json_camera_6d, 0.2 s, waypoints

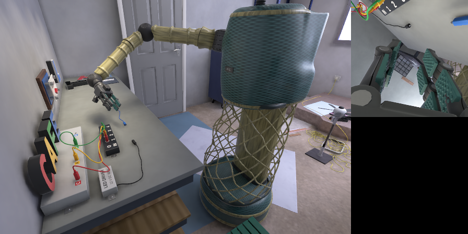R -346 -63 970, 63 68 -38, 54 -3 84, 39. Base. Camera 516, -2 -89 -46
{"arm": {"position": [-0.346, -0.063, 0.970], "rotation": [-0.565, 0.731, 0.383, 0.536, -0.028, 0.844], "gripper": 0.039}, "base": [0.000, 0.000, 0.000]}

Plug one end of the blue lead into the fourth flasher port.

{"arm": {"position": [-0.334, -0.058, 0.995], "rotation": [-0.419, 0.732, 0.538, 0.702, -0.115, 0.703], "gripper": 0.039}, "base": [0.000, 0.000, 0.000]}
